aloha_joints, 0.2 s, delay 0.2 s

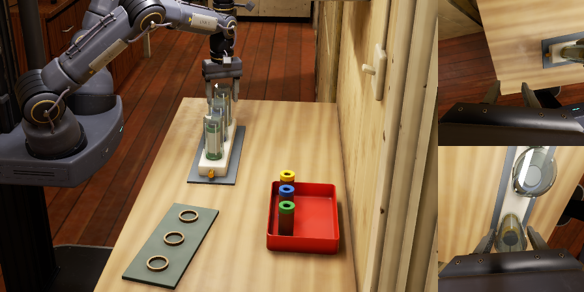R joints -30 61 17 68 -33 70 -55, 479 127 129, 0 0 -100, -93 -37 0, 69. L joints 4 18 -9 90 -18 68 -22, 457 352 212, 0 0 -100, -26 -96 0, 46. Torso joints 482. Base. Camera 700 -1549 839, -12 88 -46, 99 13 -1
[0.066, 0.319, -0.164, 1.571, -0.313, 1.191, -0.381, 0.42, -0.528, 1.060, 0.305, 1.184, -0.567, 1.227, -0.963, 0.63, 0.482, 0.000, 0.000, 0.000]

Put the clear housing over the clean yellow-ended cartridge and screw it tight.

[0.066, 0.319, -0.164, 1.571, -0.313, 1.191, -0.381, 0.42, -0.441, 1.089, 0.473, 1.186, -0.709, 1.275, -1.785, 0.63, 0.482, 0.000, 0.000, 0.000]
